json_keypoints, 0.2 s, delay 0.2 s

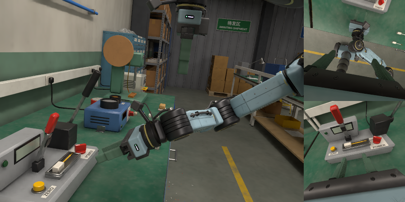R 592 -71 120, 86 1 -51, 1 -100 -1, 46. L 416 -67 372, 0 0 -100, 0 -100 0, 110. Camera 426 529 408, 9 -97 -21, -99 -11 10
{"right": {"points": [488.8, -73.1, 180.9, 591.7, -38.4, 120.2, 592.5, -104.3, 119.6]}, "left": {"points": [416.3, -66.7, 491.8, 416.4, -131.7, 371.8, 416.2, -1.7, 371.9]}}

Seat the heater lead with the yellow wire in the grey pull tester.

{"done": true}
